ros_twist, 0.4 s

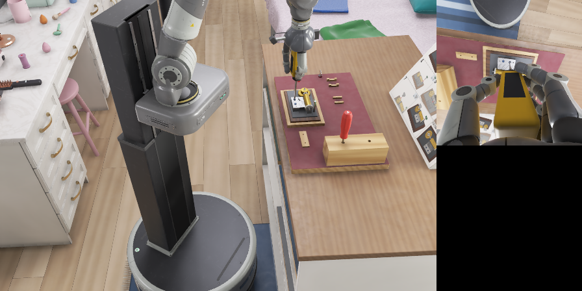R 317 355 204, 0 2 -100, -60 80 2, 36, tips 0 -26 176, 30 19 176, 0 34 179, -30 19 177. Base. Camera 776 -868 1066, -41 61 -68, 86 51 -6

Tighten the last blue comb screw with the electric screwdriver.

twist: {linear: {x: 0.000, y: -0.002, z: -0.003}, angular: {x: 0.00, y: 0.00, z: 0.00}}
gripper: {position: 0.021}
thumb: {thumb_x: 0.000, thumb_y: 0.000, thumb_z: 0.000}
index: {index_x: 0.000, index_y: 0.000, index_z: 0.000}
middle: {middle_x: 0.000, middle_y: 0.000, middle_z: 0.000}
ring: {ring_x: 0.000, ring_y: 0.000, ring_z: 0.000}
cmd_vel: {linear: {x: 0.000, y: 0.000}, angular: {z: 0.000}}
